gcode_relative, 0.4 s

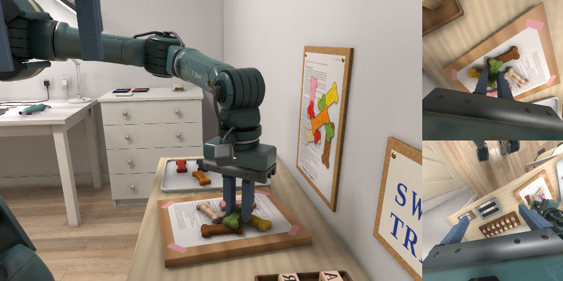R 402 -110 316, 0 0 -100, 0 100 0, 110. L 535 120 43, 0 1 -100, -94 34 1, 19. Base. Camera 599 -361 322, -21 93 -30, 98 22 -2

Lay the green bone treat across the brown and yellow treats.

T2 G91 G1 X-0.2 Y-0.2 Z-2.9 A0.0 B0.0 C0.0 S14.4
